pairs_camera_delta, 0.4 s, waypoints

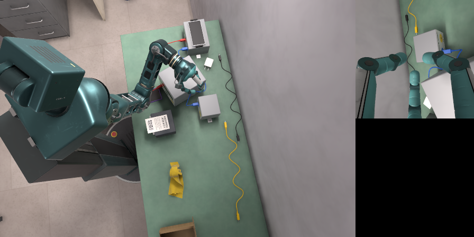R 89 -137 1046, 54 55 64, -58 -31 75, 30, tips 0 -24 152, 20 12 152, -20 12 153. Base. Camera 1253, 0 -19 -98

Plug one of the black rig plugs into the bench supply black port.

position x=+0 y=+0 z=+0 rotation rx=+0.0 ry=+0.2 rz=+0.5 grip=-1 thumb thumb_x=+0 thumb_y=+0 thumb_z=+0 index index_x=+0 index_y=+0 index_z=+0 middle middle_x=+0 middle_y=+0 middle_z=+0 | base forward=+21 left=-1 turn_left=-5.6
